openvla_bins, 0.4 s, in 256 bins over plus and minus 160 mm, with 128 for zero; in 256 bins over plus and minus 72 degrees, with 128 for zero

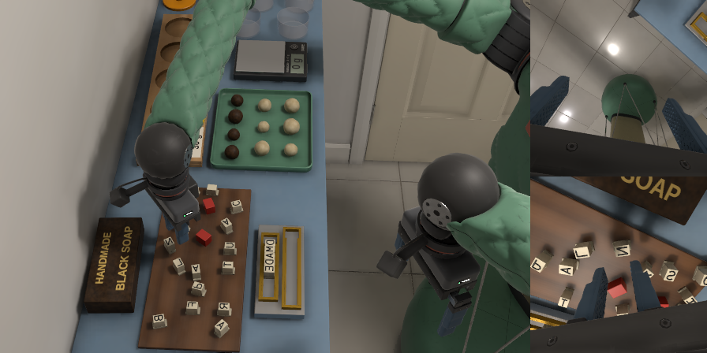R -158 96 1206, 0 65 76, -58 -62 53, 28. L 214 154 911, -1 66 76, -36 -71 61, 110. Camera 1038, 1 -66 -76

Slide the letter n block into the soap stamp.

119 133 135 128 132 133 65 128 128 128 128 128 128 255
